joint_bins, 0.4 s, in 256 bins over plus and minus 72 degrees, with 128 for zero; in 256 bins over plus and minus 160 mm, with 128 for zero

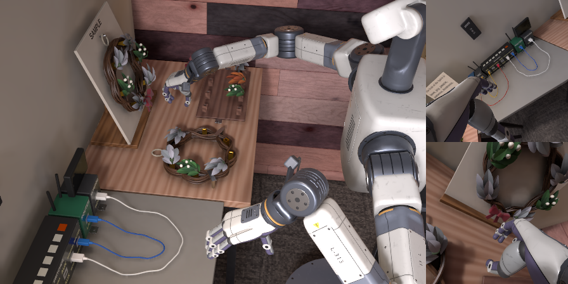R joints 66 49 -67 93 39 -81 57, 642 -327 91, -3 -14 -99, 95 -31 1, 45, tips 15 17 124, 23 76 125, 6 77 125, -10 40 66, -22 39 59. L joints -14 76 52 131 83 -96 30, 381 402 284, 0 0 -100, -100 0 0, 96, tips 15 12 123, 21 -106 124, 4 -106 125, -13 -107 122, -28 -104 102. Torso joints 660. Base. Camera 371 1054 1141, 8 -75 -66, -99 -12 1

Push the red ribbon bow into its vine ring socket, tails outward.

131 128 122 103 118 132 103 87 128 132 127 128 127 128 128 126 128 128 128 128 129 128 128 128 128 128 128 128 128 128 255 128 128 128 128 128 128 128 128 128 128 128 128 128 128 128 128 128 128 128
